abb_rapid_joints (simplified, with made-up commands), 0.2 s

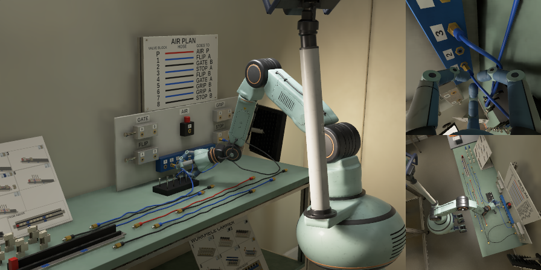R joints 11 45 107 142 52 59, 659 -8 57, 86 32 -38, -50 56 -66, 17, tips 0 -16 133, 14 8 132, -14 9 132. Torso joints 275. Base. Camera -790 1548 659, 63 -74 -21, -76 -65 1
MoveAbsJ [10.5,45.3,106.8,141.8,51.5,58.8], v10, fine, tool0;
g_MoveTo 16.7;
Set_thumb [0.0,-16.1,133.0];
Set_index [14.2,7.8,132.4];
Set_middle [-14.4,8.6,132.4];
Set_torso [275.3];
Set_base [0.0,0.0,0.0];

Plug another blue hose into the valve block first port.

MoveAbsJ [10.5,45.4,106.8,141.8,51.5,58.9], v10, fine, tool0;
g_MoveTo 17.1;
Set_thumb [0.0,-16.1,133.1];
Set_index [14.6,8.6,132.2];
Set_middle [-14.6,8.6,132.4];
